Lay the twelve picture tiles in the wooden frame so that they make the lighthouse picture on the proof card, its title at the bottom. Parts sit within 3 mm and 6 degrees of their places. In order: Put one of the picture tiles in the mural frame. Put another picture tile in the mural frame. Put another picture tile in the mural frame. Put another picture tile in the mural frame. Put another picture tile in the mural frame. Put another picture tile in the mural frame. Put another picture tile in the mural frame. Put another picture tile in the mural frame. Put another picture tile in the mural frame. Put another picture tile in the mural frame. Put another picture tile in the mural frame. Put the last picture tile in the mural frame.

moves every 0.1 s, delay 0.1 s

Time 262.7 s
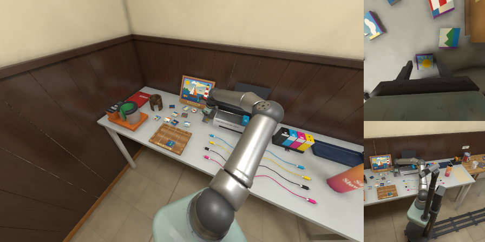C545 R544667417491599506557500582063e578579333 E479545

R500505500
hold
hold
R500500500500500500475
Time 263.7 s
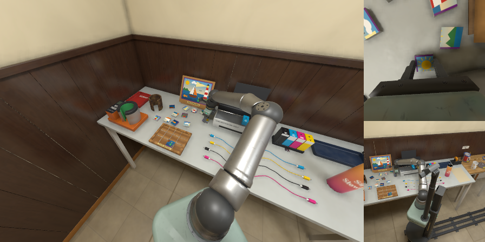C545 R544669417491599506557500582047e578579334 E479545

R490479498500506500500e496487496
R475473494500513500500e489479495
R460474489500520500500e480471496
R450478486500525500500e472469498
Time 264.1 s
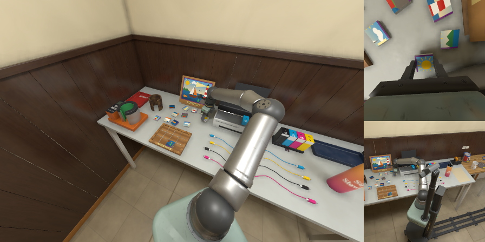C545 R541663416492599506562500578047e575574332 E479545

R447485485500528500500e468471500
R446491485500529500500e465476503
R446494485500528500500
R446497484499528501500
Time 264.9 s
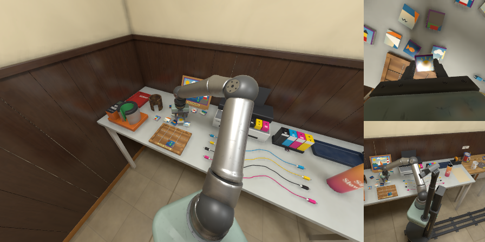C545 R491654402500599510600500501047e542554334 E479545

R452510485500526500500e461501506
R461513488500520500500e468504506
R473514491500514500500e477505506
R486510495500508501500
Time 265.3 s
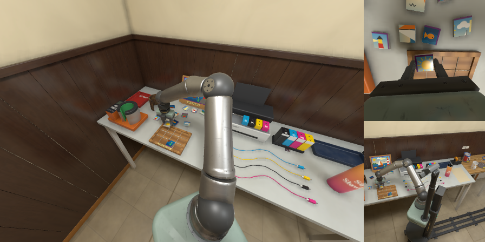C545 R472658396504599510594500466047e525554337 E479545

R495506499500503501500
R500503500
hold
hold
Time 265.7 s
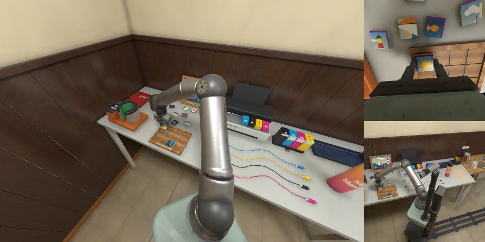C545 R466662394504599509590500457047e522556339 E479545

hold
R500502500
R500505500
R500506501
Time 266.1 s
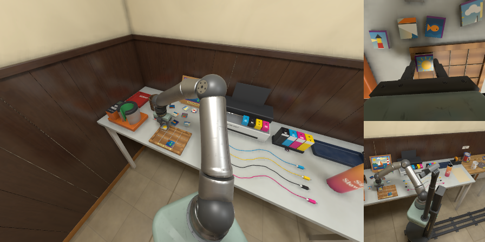C545 R467663394504599509590500457047e522556339 E479545

R500506501
R500506500
R500506500
R500504500
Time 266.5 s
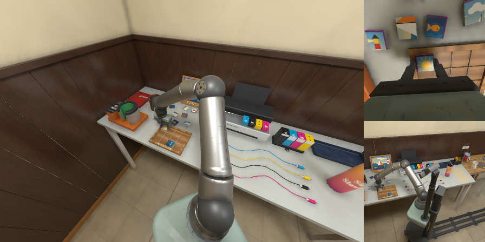C545 R467666395504599509590500457047e521557340 E479545

R500502500
R500501500
hold
hold
R500500500500500500516
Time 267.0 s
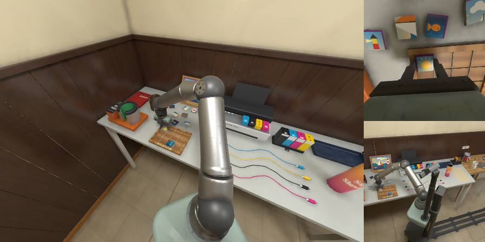C545 R467667395504599509590500457047e521558340 E479545

hold
hold
hold
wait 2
R502490503501501499500
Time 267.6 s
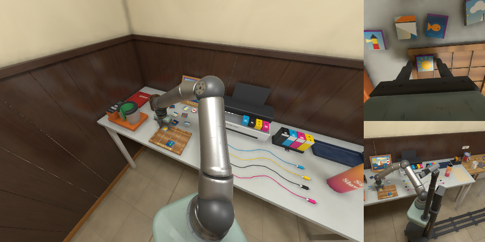C545 R467667395504599509590500457063e521558340 E479545

R504480508503501499500
R510475523506502497500
R517475539510503495500e498497497
R521482549513504493500e495503502
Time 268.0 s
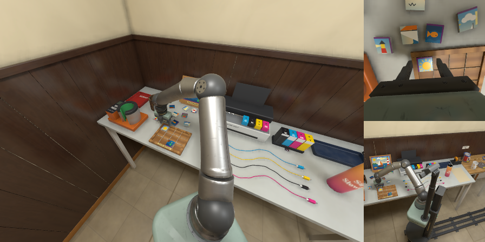C545 R469660400507599514589500455063e521555338 E479545

R523491553514505492500
R522500553514505492500
R521506550513504493500
R516512539510503494500
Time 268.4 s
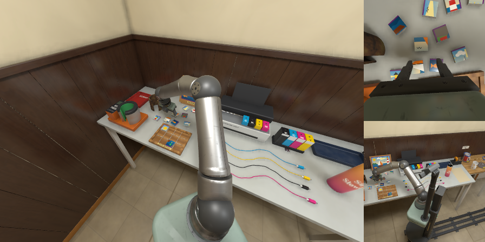C545 R479655422519593532586500449063e517558340 E479545

R511515526507502495500
R505512513504501497500
R502507504
R500503501501500500500
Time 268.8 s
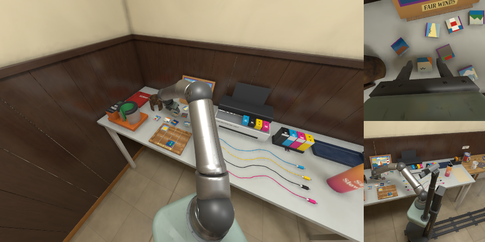C545 R484660435527587541584499446063e513565345 E479545

hold
hold
hold
R500504499
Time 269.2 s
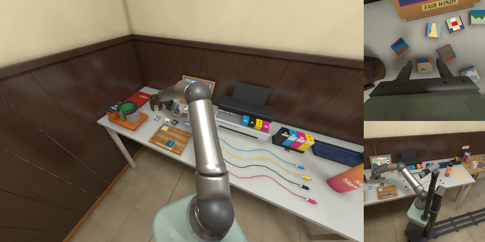C545 R484660435527587542584500446063e512565345 E479545

R500509499
R500511500e502506504
R499511500
R500510500
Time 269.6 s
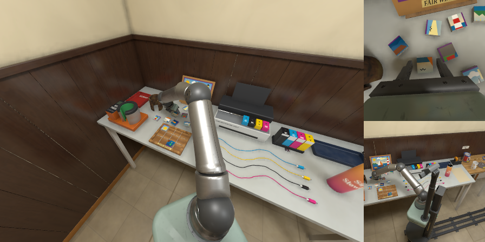C545 R484663435527587542584500446063e512567346 E479545

R500510499
R500508500
R500505500
hold
